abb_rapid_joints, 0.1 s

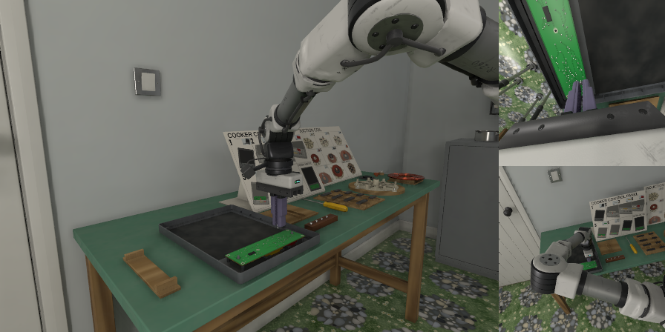R joints -47 108 111 111 78 65 -122, 702 -34 58, -1 -1 -100, 90 -44 0, 5. Torso joints 606. Base. Camera 529 595 299, 36 -92 -16, -93 -37 -2
MoveAbsJ [-46.6,108.3,110.8,110.6,78.1,64.7,-121.6], vmax, fine, tool0;
g_MoveTo 5.3;
Set_torso [606.4];
Set_base [0.0,0.0,0.0];

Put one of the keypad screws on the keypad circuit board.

MoveAbsJ [-50.1,107.3,111.2,105.1,76.9,65.8,-112.6], vmax, fine, tool0;
g_MoveTo 0.0;
Set_base [-0.1,0.2,0.0];
